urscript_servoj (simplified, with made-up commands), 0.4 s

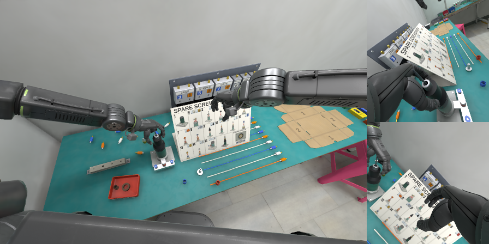R joints 115 49 -115 128 67 -52 59, 463 -100 331, 0 0 -100, 86 50 0, 40, tips 12 13 105, 20 66 105, 5 65 105, -8 34 56, -18 33 50. L joints 112 52 -145 120 72 -13 36, 423 144 193, -18 -17 -97, -73 68 2, 46, tips 13 -10 104, 20 -69 106, 5 -68 105, -9 -35 54, -18 -33 49. Torso joints 786. Base. Head 4 52. Camera 130 6 699, 61 5 -79, 8 -100 0
right: servoj([2.0016, 0.8549, -2.0136, 2.2311, 1.1644, -0.9005, 1.0309])
right: rq_move(129)
right: set_thumb([0.012, 0.013, 0.105])
right: set_index([0.020, 0.066, 0.105])
right: set_middle([0.005, 0.065, 0.105])
right: set_ring([-0.008, 0.034, 0.056])
right: set_little([-0.018, 0.033, 0.050])
left: servoj([1.9468, 0.9025, -2.5250, 2.1031, 1.2651, -0.2280, 0.6239])
left: rq_move(110)
left: set_thumb([0.013, -0.010, 0.104])
left: set_index([0.020, -0.069, 0.106])
left: set_middle([0.005, -0.068, 0.105])
left: set_ring([-0.009, -0.035, 0.054])
left: set_little([-0.018, -0.033, 0.049])
set_torso([0.786])
set_base([0.000, 0.000, 0.0000])
set_head([0.0756, 0.9077])

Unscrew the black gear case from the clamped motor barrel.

right: servoj([2.0016, 0.8558, -2.0145, 2.2308, 1.1646, -0.8994, 1.0298])
right: set_middle([0.005, 0.066, 0.105])
right: set_ring([-0.008, 0.034, 0.055])
left: servoj([1.6660, 0.9416, -2.1279, 1.8789, 2.1406, -0.6202, -0.6799])
left: rq_move(111)
left: set_index([0.020, -0.068, 0.106])
left: set_middle([0.006, -0.068, 0.105])
left: set_ring([-0.009, -0.034, 0.055])
set_base([0.000, 0.000, -0.0001])
